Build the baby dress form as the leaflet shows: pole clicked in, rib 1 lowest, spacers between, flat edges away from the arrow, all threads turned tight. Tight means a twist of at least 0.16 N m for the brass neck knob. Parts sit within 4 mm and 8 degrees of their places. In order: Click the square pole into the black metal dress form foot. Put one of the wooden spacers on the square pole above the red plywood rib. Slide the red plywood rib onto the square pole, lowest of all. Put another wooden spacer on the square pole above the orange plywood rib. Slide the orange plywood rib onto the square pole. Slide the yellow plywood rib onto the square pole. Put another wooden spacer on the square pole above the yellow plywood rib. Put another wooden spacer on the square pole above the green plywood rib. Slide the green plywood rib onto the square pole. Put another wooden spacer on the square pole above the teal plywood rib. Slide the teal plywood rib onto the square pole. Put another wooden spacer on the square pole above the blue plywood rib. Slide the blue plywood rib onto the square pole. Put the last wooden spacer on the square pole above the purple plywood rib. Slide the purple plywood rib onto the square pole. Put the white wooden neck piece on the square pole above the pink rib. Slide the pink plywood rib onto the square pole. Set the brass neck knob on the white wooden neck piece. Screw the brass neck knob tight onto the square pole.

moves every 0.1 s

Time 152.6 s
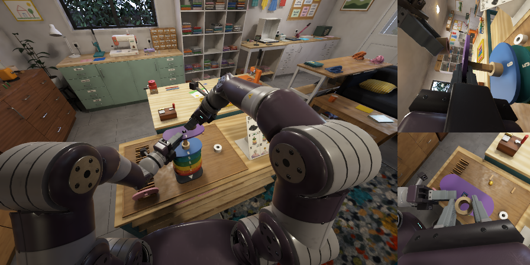C543 R491590358441577523537500593039e544537279 L483605355550500586500600500013e454543274

R477510508507500515500e499501504 L500518499
R484515506505501511500e498502505 L500516499
R492519503503501507500e498504507 L500513499
R497517500 L500506499
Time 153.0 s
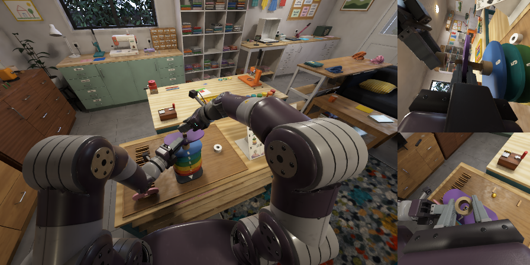C543 R484596361430565528538500593039e543538281 L483612355550500586500600500013e454547281

R499512499
R500506499
hold
hold
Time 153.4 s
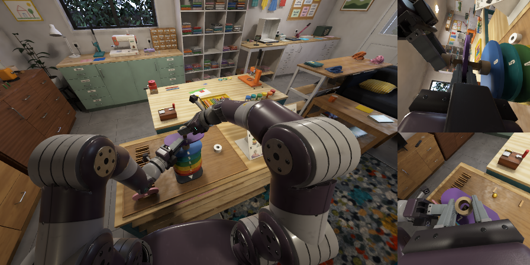C543 R484600361429565529538500593039e543538282 L483612355550500586499600500013e454548282

hold
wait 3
R500501499 L500506499
R500503499 L501513499
R500507499 L501518499
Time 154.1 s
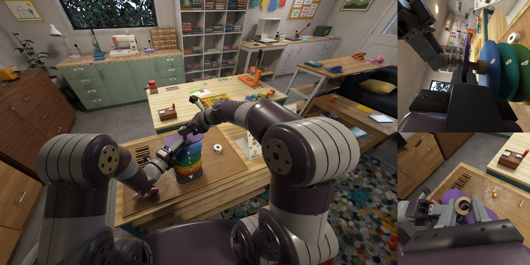C543 R484601361429565529538500593039e543538283 L483615355550500586499600500013e454550285

R500510499 L500520499
R501512499 L500515499
R500512499 L500508499
R500509499
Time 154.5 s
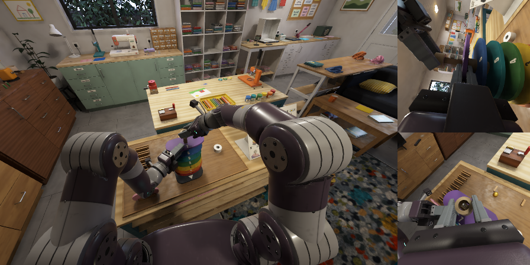C543 R484606361429565529538500593039e543539284 L483622355550500586500600500013e454555291

R500506499
hold
hold
hold
hold
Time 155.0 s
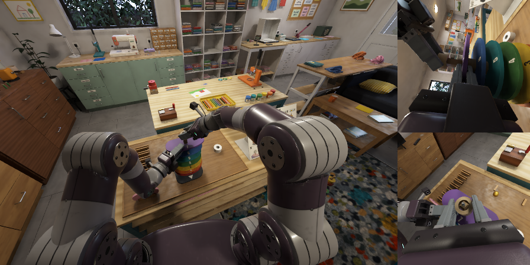C543 R484607361429565529538500593039e542540285 L483622355550500586499600500013e454555291

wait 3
L500499499500500500510
L500500499500500500507
hold
hold
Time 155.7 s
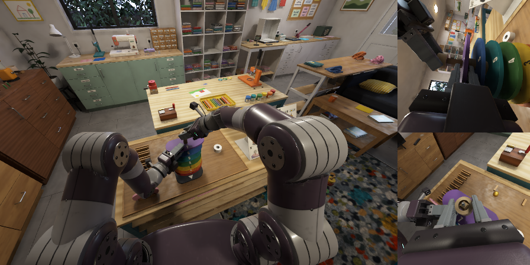C543 R484607361429565529538500593039e542540285 L483622355550500586499600500020e454555291

L498499495
L494499488
R500503498 L487497480499501498500
R500510498 L479495474498501496500
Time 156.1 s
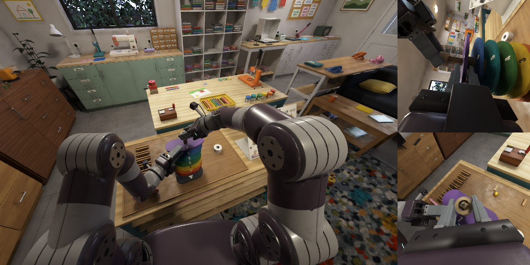C543 R484608361429565529538500593039e542540285 L480622350551500586500600499020e451554289

R500517499 L472494473494502492510
R500521499 L468494478490504487500
R500518499 L466497483485506484500
R500512499500500500500 L465504485481506485500
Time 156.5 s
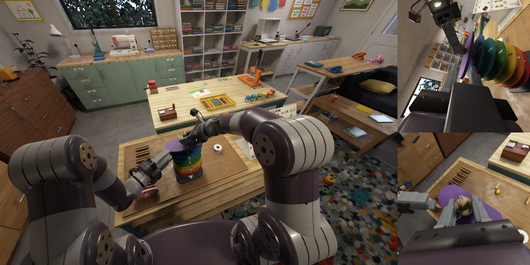C543 R484616361429564529538500593039e541542288 L468620341555503583516598486030e440551282

R500505499 L466512486479505486500
L467518487478504488500
R501499499500500500517 L469522486478504489500
L469525486477504490500
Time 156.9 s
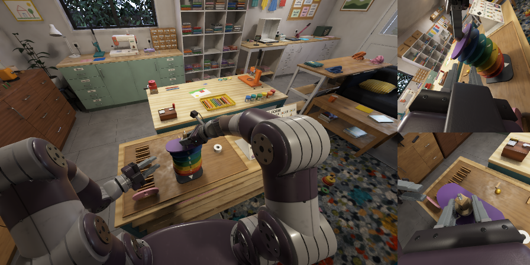C543 R484617361429564529538500593040e541542289 L454627335562516577532584456030e428551279

R504496498 L469526485476504491500
R509491495 L470526484476504492500
R518485494 L470527483476504492500
R527480494 L469527482475504492500
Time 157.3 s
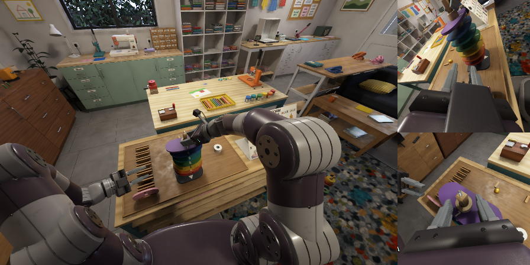C543 R487615360429564529538500593056e543541286 L443637329569529566538563433030e417555278

R535483501499501501527 L469527482475503492500
R540490513498503502500 L470527482475503492500
R543499524498504503500 L470527482475503492500
R543506529499504502500 L470526483475503493500
